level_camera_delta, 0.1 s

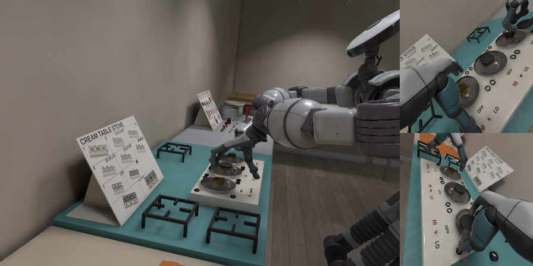R 243 427 1439, -1 100 -1, -81 -1 -58, 25, tips 24 27 133, 25 90 135, 9 56 79. L 165 414 1116, -1 100 1, 80 1 -59, 119, tips 22 33 141, 30 -147 142, 6 -147 144. Base. Camera 532, 2 24 97, 100 -8 0

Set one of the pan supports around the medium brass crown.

R474500436500500501485t501509498i502490497m500499501 L497508436499489499500t500497501i500503502m500501501 B500500500
